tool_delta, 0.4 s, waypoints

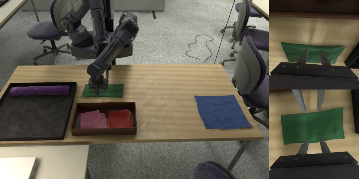R -196 881 1071, -1 96 -29, -100 0 1, 40. L -198 882 952, 0 95 30, -100 0 2, 40. Base. Camera 927, 1 67 74, 100 -1 0

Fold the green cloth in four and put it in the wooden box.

R491497528499500503500 L503500530501500503500 B500500500
